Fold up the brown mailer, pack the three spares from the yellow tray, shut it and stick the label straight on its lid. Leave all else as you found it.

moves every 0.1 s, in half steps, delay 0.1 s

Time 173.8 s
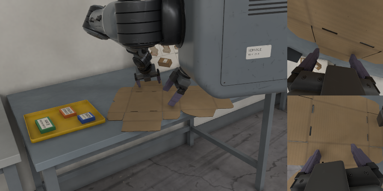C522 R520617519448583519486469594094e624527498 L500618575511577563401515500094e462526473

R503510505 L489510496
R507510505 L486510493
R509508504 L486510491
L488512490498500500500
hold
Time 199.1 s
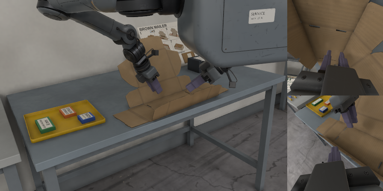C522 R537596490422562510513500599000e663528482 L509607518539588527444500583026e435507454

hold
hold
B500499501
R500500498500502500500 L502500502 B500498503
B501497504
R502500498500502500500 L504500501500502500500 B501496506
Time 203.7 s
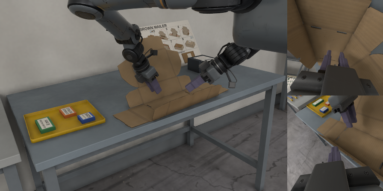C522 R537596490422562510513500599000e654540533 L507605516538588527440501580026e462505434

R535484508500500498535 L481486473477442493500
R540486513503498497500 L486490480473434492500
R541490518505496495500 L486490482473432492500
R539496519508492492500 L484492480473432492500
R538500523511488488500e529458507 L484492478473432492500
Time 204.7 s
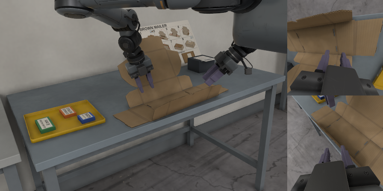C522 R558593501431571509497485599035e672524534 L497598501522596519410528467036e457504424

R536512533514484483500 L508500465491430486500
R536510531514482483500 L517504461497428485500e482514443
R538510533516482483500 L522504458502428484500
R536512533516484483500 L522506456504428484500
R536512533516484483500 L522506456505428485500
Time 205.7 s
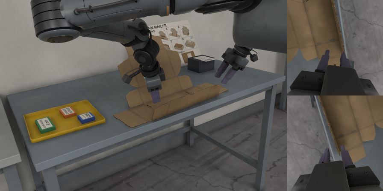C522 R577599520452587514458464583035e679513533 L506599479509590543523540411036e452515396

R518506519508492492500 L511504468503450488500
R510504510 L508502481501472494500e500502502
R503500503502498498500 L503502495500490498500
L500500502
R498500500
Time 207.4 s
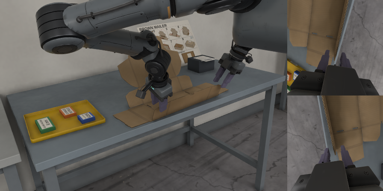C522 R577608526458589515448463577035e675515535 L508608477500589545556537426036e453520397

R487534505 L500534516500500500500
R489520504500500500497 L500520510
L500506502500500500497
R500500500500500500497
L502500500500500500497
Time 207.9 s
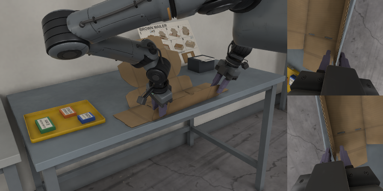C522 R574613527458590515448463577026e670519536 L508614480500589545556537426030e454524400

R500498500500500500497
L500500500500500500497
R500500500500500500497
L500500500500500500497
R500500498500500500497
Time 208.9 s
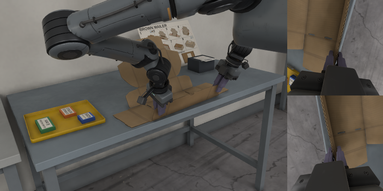C522 R574613527458590515448463577011e670519536 L508614480500589545556537426015e454524401

R500500500500500500497
L500500500500500500497
R500500500500500500497
L500500500500500500497
hold
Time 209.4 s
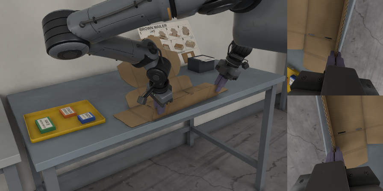C522 R574613527458590515448463577006e670519536 L508613480500589545556537426007e454524401

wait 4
L498500500
hold
hold
R499498504503490497500 L498498502497510503500
R497496505506480493500 L495496505494522507500
R492496508508474490500e472484514 L492496510493530511500e499480524
R490494508511468486500 L491494512490536516500e500480537
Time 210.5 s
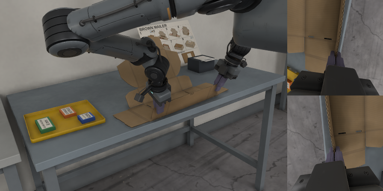C522 R574613527460591513439463570006e669518536 L508613480502591542546537419007e454523402

R488492508515458481500 L492492517487546520500e504482546
R484492507517448477500 L496492520486554524500e508478557
R478492505520438474500 L499492524485564529500e512474573
R473492502523432472500 L504490530485574531500
R468492497525426473500 L509490533484580533500
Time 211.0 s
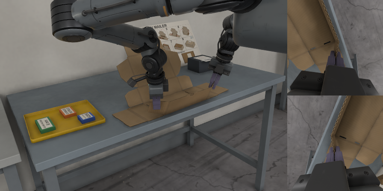C522 R570611529472595511408470526006e655512541 L506611485500595530491530405007e455517415

R467492491524422475500 L516492530486584534500
R469496485523422479500 L522494528491582531500e529476570
R470498479520426484500 L523496524494578525500e526478555
R477502476515432487500e449482499 L525498516496572520500e522480540
R481504475511440488500 L524500512495564515500
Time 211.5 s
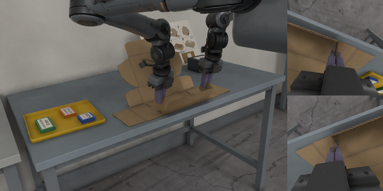C522 R561608527482597517412491453006e634506543 L510609493493597523421508439007e462510434

R486506478507450489500 L519502506493554511500
R492506482504458491500 L516502504494544507500
R495506485502464492500 L514502501497536505500
R497506485499472496500 L511502498498528502500
R500506490498482500500 L507502497500518498500
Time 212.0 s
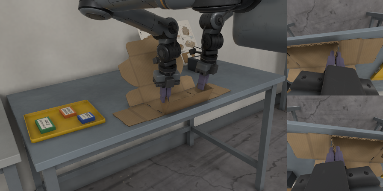C522 R557609523486597517436504423007e623503542 L515609495491598520403496477008e468507443

R501504494498490502507 L502502498503510497507
hold
hold
hold
L500502498501502496507
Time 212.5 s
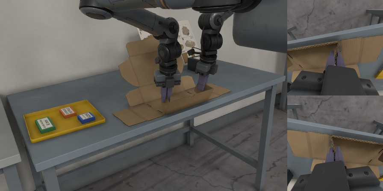C522 R557609522486598517440506420008e621503541 L515609495492598520402495482009e468507443

R504504499497496503507
hold
R502504498498498502507
hold
hold
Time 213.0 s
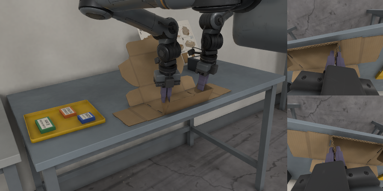C522 R557609522485598516440504420009e623503542 L515609495492598520402496482009e468507443

R506504501499508504531 L497500495503490497531
R509504506496522507500 L491500494506478493500
R512500509493540513500 L487500493509460488500
R517498514493556515500e538508504 L479500491509444486500
R524500514489564514500e538506503 L476500486508434483500
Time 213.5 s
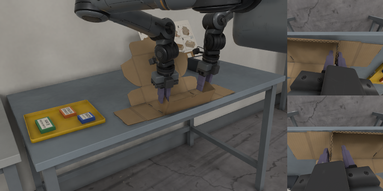C522 R559609524483597516423497436040e627505542 L513609494493597522408502460022e465509439

R526500512487568513500e546514504 L475500484506430481500
R524500510485564513500e545516500 L479502483504436480500
R523500505485554511500 L486500482504446482500
R518496502490538508500 L491494486503462488500
R513486499495524505500 L495486487502478492500
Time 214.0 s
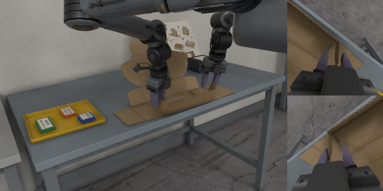C522 R566609526480597514402482489040e639508543 L507609489495597524447518417040e460513429

R512462494497512503500 L497462485501486494500e488476481
R515442495495510503497 L498442483499488494497e488464481
R516444512485524503500 L483444492497476485500e483470465
R513458532474538504500 L469458503492462474500
R509474543466546507500 L454474512489452467500
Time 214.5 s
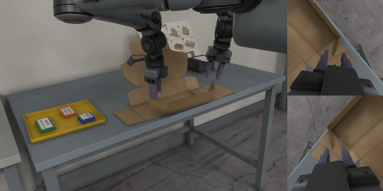C522 R570597528479597509403478511037e648503543 L505597486501597523468522408039e456507421

R507484551462552506500 L450484520488448464500
R505488552462554506500 L452488522488448464500
R502490554462552506505 L449488525488448462505
R496496563462550506500 L445496533486450462500
R486504571462546506500e489510504 L442506546486454464500
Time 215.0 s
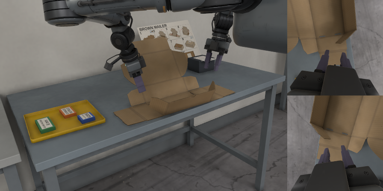C522 R571593542473595485423488562037e659504541 L490593492526595518523512403037e453508411

R475514576464534504500 L443516561487468468500
R466524578467524501500 L448526568488480471500e526512576
R463528574471518500500 L452530567487486475500e540502595
R464528568475514501500e399516504 L455528564489490477500e553498608
R470526561479512501500e395512501 L459526556492490480500e562508606
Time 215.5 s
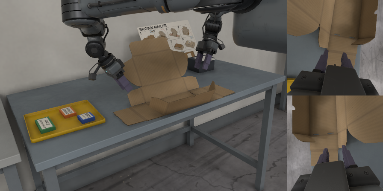C522 R562599562465586464443511581042e645509543 L476599509549586514546489412042e459511427

R473520557481512502500e392518490 L462524549491490484500e577518602
R480514543485510501500 L471514539494494488500
R491506521 L485502521
R499502506
hold
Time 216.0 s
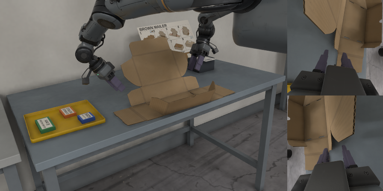C522 R557602573461581456449521583042e620513540 L469603518558581513548479415042e475515451

hold
R507518495500504500500 L512510519
R511534486500506500500 L525522532500502502500
R506538483500506500500 L535534526
R491534484500502502497 L531538515500502500497
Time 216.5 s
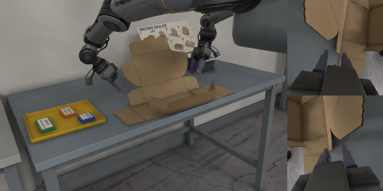C522 R559607571460581457451521585042e623515541 L473606523557581512548479415042e479517454

R481532483 L523536507
R484528480500500500500 L520532501
R505510468 L527516479500498500497
R522492458 L527496461
R517488471500500500497 L513486470500502500497
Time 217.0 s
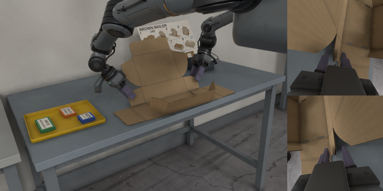C522 R557613564460581457452521585039e627520540 L480614521557581513548479415037e481522454

L502490490
R498498502500500500497 L500496502500500500497
hold
R500500498500500500497 L501502496500500500497
hold
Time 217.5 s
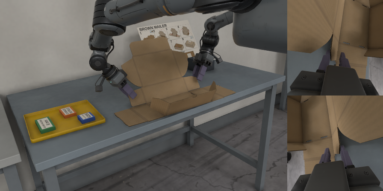C522 R559612561460581457452521585030e633519541 L481612519557581512547479414028e474520448

R500500500500500500497 L500500500500500500497
hold
R500500500500500500497 L500500500500500500497
hold
R500500500500500500497 L500500500500500500497
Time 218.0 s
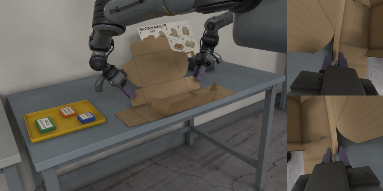C522 R559612561460581457452521585024e634519541 L481612518557581512547480414022e474520448

hold
R500500500500500500497 L500500500500500500497
hold
R500500500500500500497 L500500500500500500497
hold
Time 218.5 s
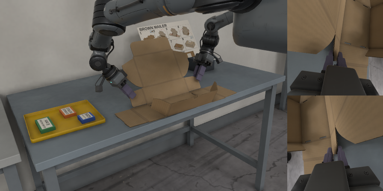C522 R559612561460581457452521585015e634519541 L481612518557581512547480414013e474520448

R500500500500500500497 L502500500500500500497
hold
R500500500500500500497 L500500500500500500497
hold
R500500500500500500497
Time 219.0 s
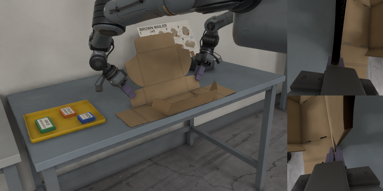C522 R559612561460581457452521585008e634519541 L481612518557581512547479414006e474520448

hold
hold
hold
hold
R501500496502510498500 L503506495497488503500
R504498491505522497500 L507506487497476505500
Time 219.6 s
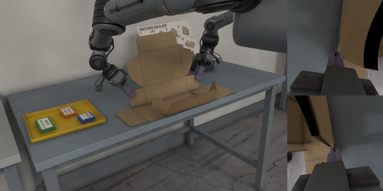C522 R559612561460581456452522585003e633519541 L481611518558581512547479414005e474520448

R506498483505530495500 L510504482497466505500
R505498479506538493500 L513504480496458507500
R502498474508548494500e578508491 L517504477493448511500
R497496467508556492500 L524502475493436513500
R493496459507568487500 L532502475493426515500
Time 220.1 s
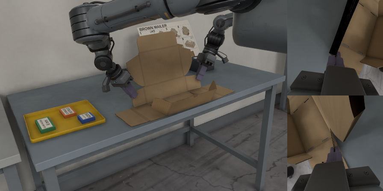C522 R560611558454585474483520596003e651521540 L484610514546585526573480435005e461523427

R487496456507576485500 L540500478493418515500
R480498454507580487500 L542500485492412510500e499520477
R473500455502582490500 L543498491492410506497e509518512
R466500461497576495500e443518506 L543496500494416501500
R462500467492570500500e436520504 L541496509497424495500
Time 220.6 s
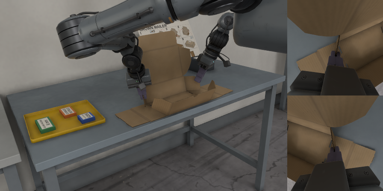C522 R556609547460591513554512584003e656525538 L495610509509591540599487506004e458528416

R461502473491562502500e434522501 L536498514499432494507
R464504479493554505507e437520498 L533500518502440492500
R469504485493544505507 L526500520503452488500
R474504488493536505507 L523502517505462487500
R477504493494528507507 L517502516507468487507
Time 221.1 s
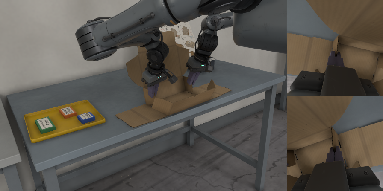C522 R547609541472592528590515541006e638530539 L503609512486592536577488562005e467534430

R481504494496522507507 L514502511504476491507
R491504496497512503507 L508502508501488494507
R495502497498502502507 L505502503501498496507
hold
hold
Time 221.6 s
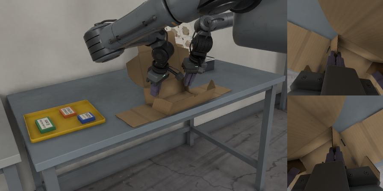C522 R544609540475592531595518524008e632532537 L505609515482592536564483575008e470536434

hold
L504500501501500496500
hold
hold
R504500499500490502532 L499500496501512496532
R510500500500478500500 L494500490500524498500
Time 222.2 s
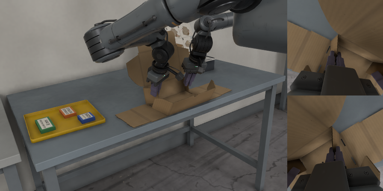C522 R544609540475592531595518525008e631532537 L505609515482592536564483575008e470536434

R522500503502460498500 L486500482500538502500
R529498509504446499500 L478498479499552504500
R535500516505440497500e570474506 L470498479501562504500e460474440
R534502522505436497500e563470504 L466500480501564504500
R527500525507440497500 L464500486501560506500
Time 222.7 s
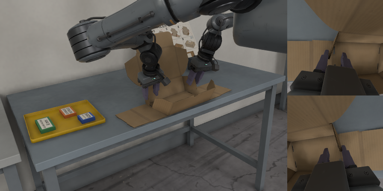C522 R551609542465592520575514565040e645528539 L499609510497592540591486539040e462532422

R523498524506450499500 L469500491503550505500
R519496517504464501500 L477496493503536503500
R516488510502476500500 L484486490502524502500
R520466504500486500500 L487466485500514500500
R525448499500490500540 L488448479500510500540
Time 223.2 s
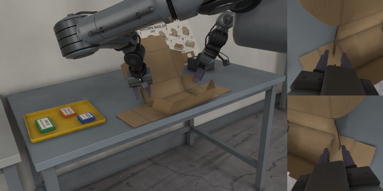C522 R557607547460591510546511588040e656524539 L493607506509591540599489503040e457527413

R529450498503476497540 L488450473499524504540
R531462499506460491540 L488462471494540509540
R527476498509450488540 L489476475493550515540
R522488501509444486540e490472508 L490488481492556517538e497472514
R522494501509442486529 L490496479490558516500e498472518
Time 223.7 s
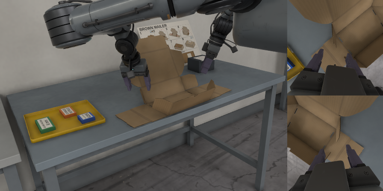C522 R565596547464593502515504599073e662516539 L490596499514593533595497470078e454520408

R522496501511440486500 L488494481492560517500
R523496499512440484500 L488496479492560517500
R522502501510442484500 L488502479491558514500
R520528502509452488500 L489528485493548513500
R516554502508462492500 L492554488495538511500
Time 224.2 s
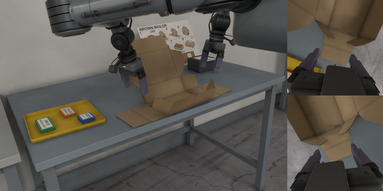C522 R571596547478598495460496591094e657511541 L486596494514597517565504424094e454514413

R511564496503478495500 L498564489496522507500
R502558498 L499558496
R500534502e492510500 L500534502
R500510500
L498500502
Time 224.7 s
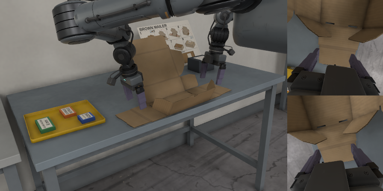C522 R572609547482598495447495585094e653515541 L486609492512598513553505416094e456519417

R500500500 L498500500
hold
hold
R485512503497494497500 L529512509497496497500
R470524504493488494500 L553524518493492494500e520512548
R462522494 L553522526495494497500
